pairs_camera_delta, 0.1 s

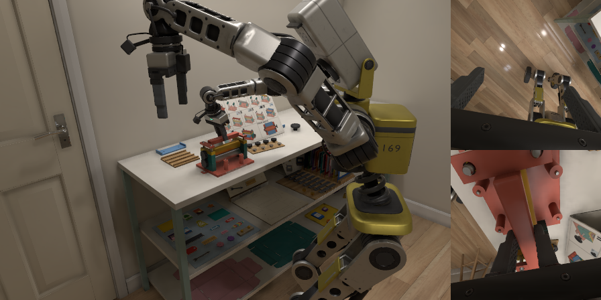R -11 -58 1423, 28 79 54, -64 -26 72, 23. L -119 -102 739, 5 92 38, 25 -38 89, 110. Base. Camera 622, -5 -92 -38

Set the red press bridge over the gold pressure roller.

R: position x=-1 y=+3 z=+0 rotation rx=+0.5 ry=-0.5 rz=-0.1 grip=-13 | L: position x=+0 y=+0 z=+0
